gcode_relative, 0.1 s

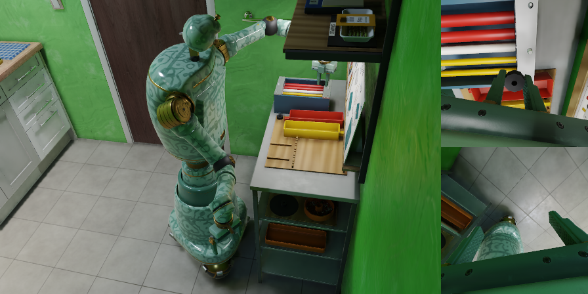R 321 -472 -3, 0 0 -100, -50 -86 0, 110. L 536 433 175, 0 -1 -100, 98 -21 0, 29. Base. Camera 712 -1288 1255, -31 69 -65, 94 33 -10

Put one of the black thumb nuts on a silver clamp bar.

T2 G91 G1 X6.7 Y8.6 Z-3.1 A0.0 B-0.2 C2.7 S22.9
